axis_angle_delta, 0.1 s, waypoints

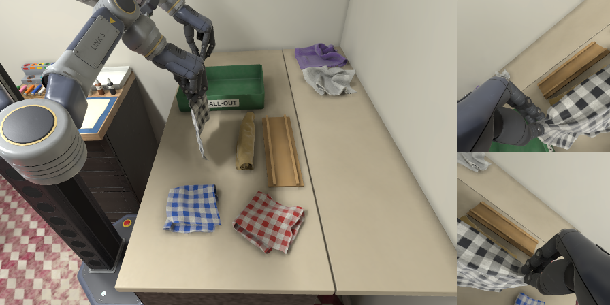R 465 -38 266, -1 5 -100, 100 4 -1, 0, tips 14 40 125, 25 48 125, 5 51 126, -10 43 56, -22 42 51. L 465 172 266, -1 -5 -100, -100 6 0, 1, tips 13 -35 126, 23 -50 126, 5 -52 126, -10 -43 56, -22 -42 51. Base. Camera 602 -631 641, -8 71 -70, 100 4 -7

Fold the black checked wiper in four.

right position: 2.0 -0.1 -0.7; rotation: 0.21 0.43 0.88 0.4; thumb: 0.3 2.0 -0.8; index: -0.3 -0.8 -0.3; middle: 0.0 -0.8 -0.4; ring: 0.0 -0.1 0.0; little: 0.1 -0.1 0.0
left position: 2.1 0.0 -0.7; rotation: -0.91 -0.35 0.22 0.6; gripper: 0.0; thumb: 0.4 -2.5 -0.9; index: -0.2 0.8 -0.4; middle: 0.0 1.1 -0.6; ring: 0.0 0.0 0.0; little: 0.0 0.0 0.0
base: 0.0 0.0 0.0
